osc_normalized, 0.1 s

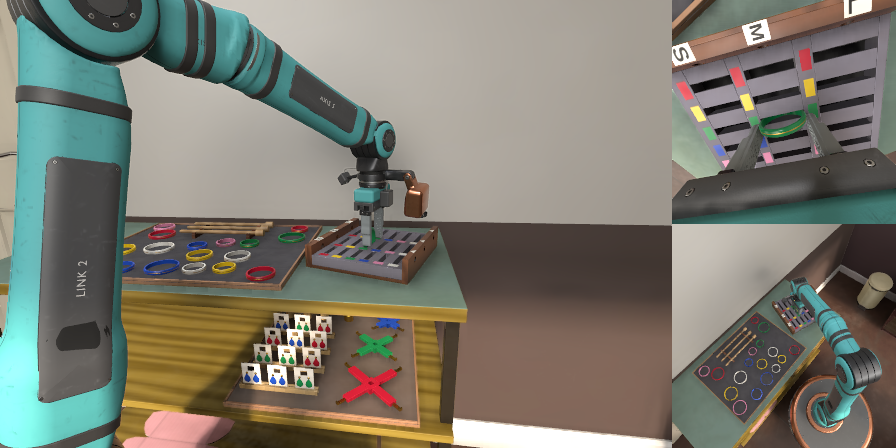R 477 -491 50, 0 0 -100, 81 -59 0, 61. Camera -341 -292 314, 95 -13 -27, -14 -99 -3

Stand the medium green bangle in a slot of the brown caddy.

[0.000, 0.000, 0.000, 0.000, 0.000, 0.000, -0.07]
